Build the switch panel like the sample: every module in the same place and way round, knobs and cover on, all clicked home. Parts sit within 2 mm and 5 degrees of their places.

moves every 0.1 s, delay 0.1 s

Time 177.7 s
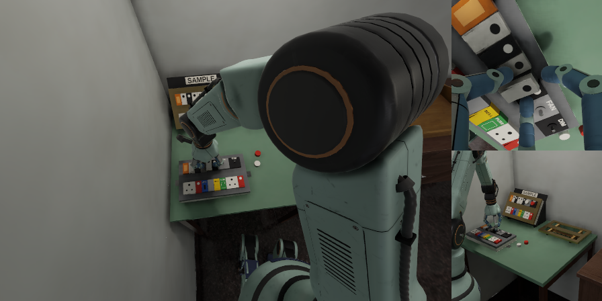C560 R483651327500600504579497562038t500473645i523514646m476514646e523527280

hold
Rt500496502m499501501
Rt500497502
Rt500498502
Rt500498501i499499500m500500501
R500494500t500510500i492495500m510494500
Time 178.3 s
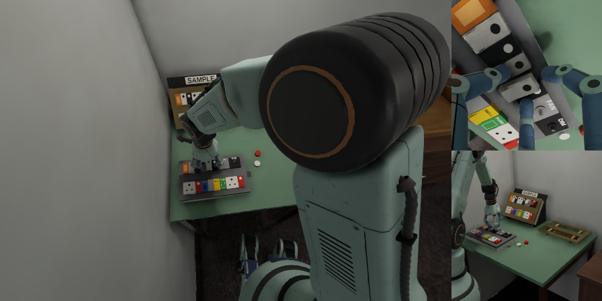C560 R483651327500600504579497561042t500471647i523514646m473515647e523527280

R499483500500500500500t500511500m511494500
R499481500496507505500t500506499i496498500m507496499
R501489499491517513500t500502500
R501496499488522517500t500504498i495497498m506497497
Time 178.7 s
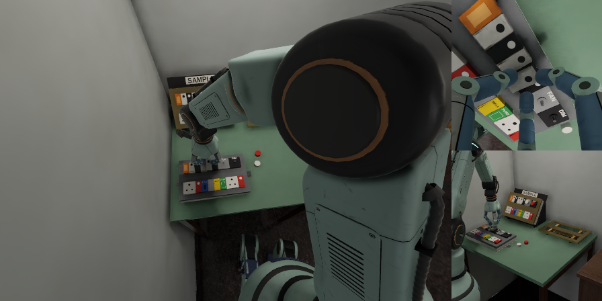C560 R482645327495600500583504555024t500480646i517510646m482510647e525524278

R501499498487523518500t500501500i499499500m501499500
R501502497487524518500t500505498i493496497m507496497
R501503498487524519500t500499501i501500501m498501501
R500505499491517514500t500502499i497498499m503498499
